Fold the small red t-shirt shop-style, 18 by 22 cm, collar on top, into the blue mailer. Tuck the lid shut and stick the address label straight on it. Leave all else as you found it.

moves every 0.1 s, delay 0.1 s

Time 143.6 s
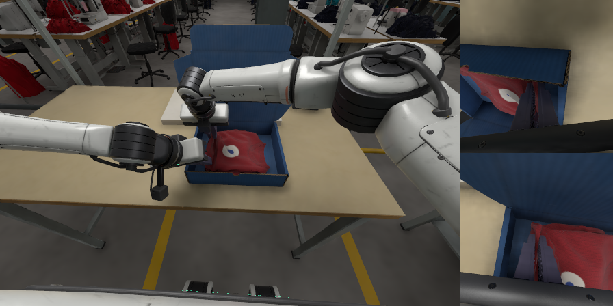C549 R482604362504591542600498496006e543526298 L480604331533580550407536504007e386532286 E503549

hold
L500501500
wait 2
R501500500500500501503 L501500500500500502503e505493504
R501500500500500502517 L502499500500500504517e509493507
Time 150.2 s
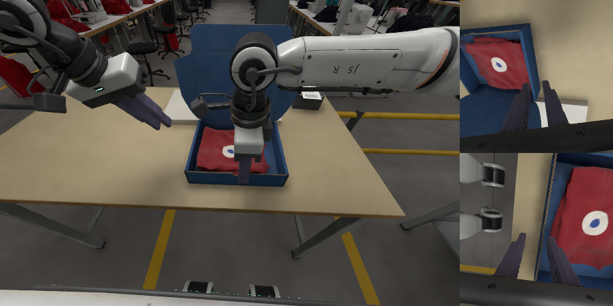C549 R507591310500600500504500600038e580519295 L455569335530589533405530504023e374520269 E503549

R500512500e498502501
R500514500
R500516500
R501516500
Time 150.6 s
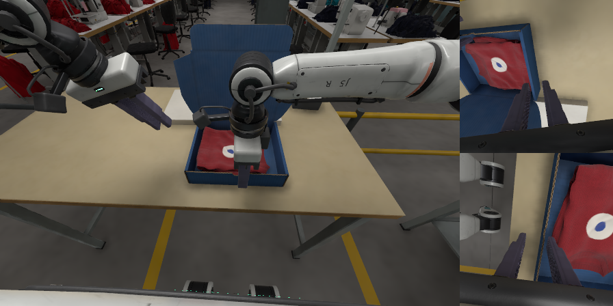C549 R506597310500600500504500600038e579521296 L455569335530589533405530504023e374520269 E503549

R500516500
R500517500
R500516500
R500514500
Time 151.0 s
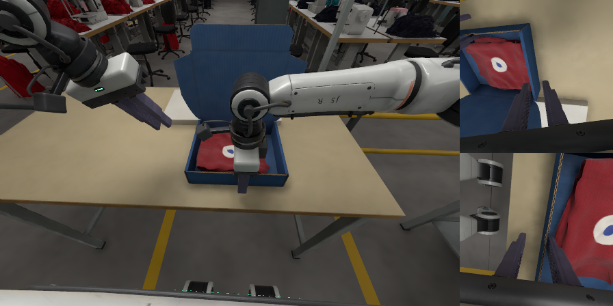C549 R507604310501600500504500600038e579525296 L455569335530589533405530504023e374520269 E503549

R500512500
R500510500
R500506500
hold
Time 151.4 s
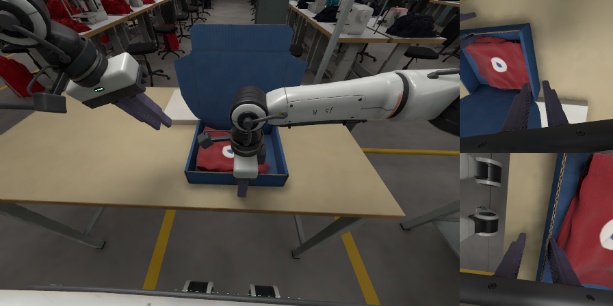C549 R507609310500600500504500600038e579528297 L455569335530589533405530504023e374520269 E503549

hold
R500500502
R499500504
R499500506
R499500507
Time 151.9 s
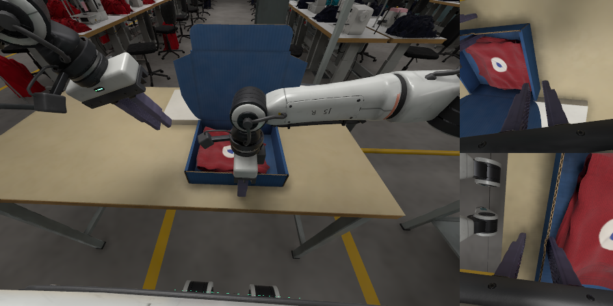C549 R506609311500600500504500600038e579528297 L455569335530589533405530504023e374520269 E503549

R499500507
R499500507
R499500507
R499500507
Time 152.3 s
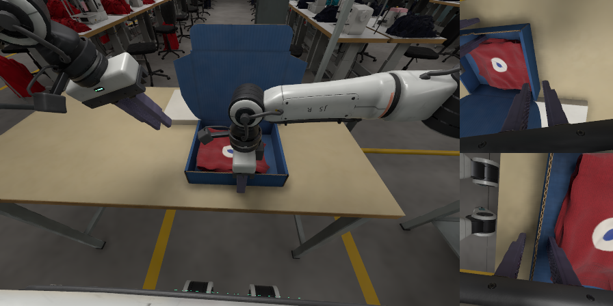C549 R506609314500600500504500600038e578529297 L455569335530589533405530504023e374520269 E503549

R499500506
R499500505
hold
R500500501
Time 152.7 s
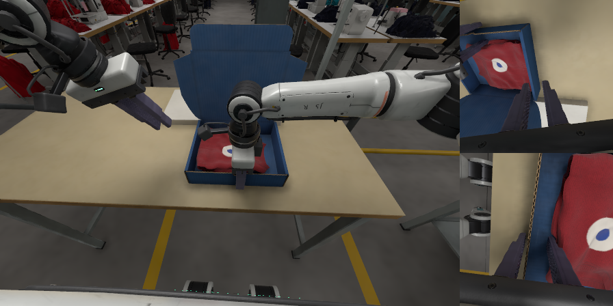C549 R506609317500600500504500600038e577529298 L455569335530589533405530504023e374520269 E503549

hold
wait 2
R498500495 L500499505499500500497
R494500489 L501499510499500501500
R488500489 L501499514499500502500
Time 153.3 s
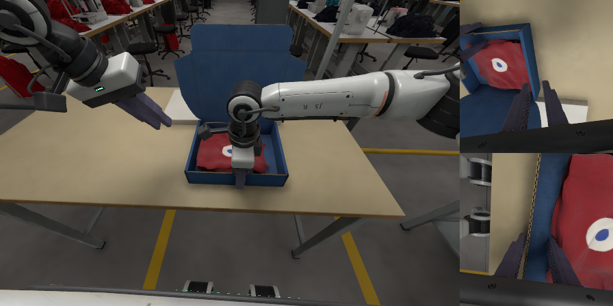C549 R505609316500600500504500600038e577529298 L455569336530590533405530504023e374519270 E503549

R483500492 L501498516499500503500
R480500497 L502498517498500503493
R479500502 L502498518498501503490e515490514
R484500508 L502498519498501503500e515492514
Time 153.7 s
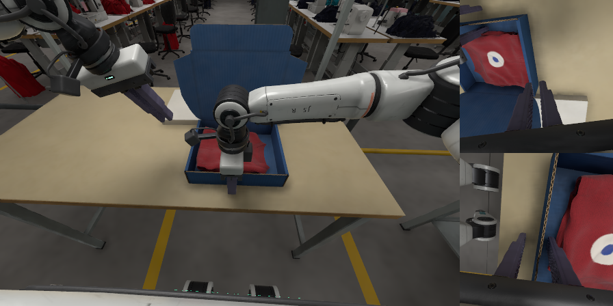C549 R499609313501600500504500600038e571529299 L455568342527592530404527503013e379517276 E503549

R490500511 L502498519499500503500e516494515
R496500511 L502499519498500504500
R498500508 L501498519498501504491
R497500501 L502498517499501503500
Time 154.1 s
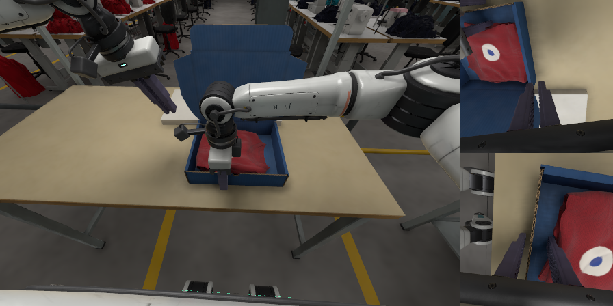C549 R494609317501600499504500600038e565530300 L456568351522594527402522504009e386514282 E503549

R493500493 L501498515499500502500
R485500490 L501498514499500502500
R478500492 L501499511499500502500
R476500497 L501500506
